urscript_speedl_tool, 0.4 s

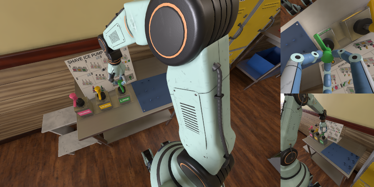R -122 501 416, 0 100 0, -78 0 62, 24, tips 0 -21 145, 19 10 146, -16 10 145. Base. Head -21 57. Camera 703, 0 84 55, 100 0 0

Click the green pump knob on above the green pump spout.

speedl(in_tool([0.000, 0.000, 0.000, 0.00, 0.00, 0.00]), a=5)
rq_move(197)
set_thumb([0.000, -0.029, 0.009])
set_index([0.034, 0.020, 0.014])
set_middle([-0.035, 0.022, 0.014])
set_base([0.000, 0.000, 0.000])
set_head([0.00, 0.00])
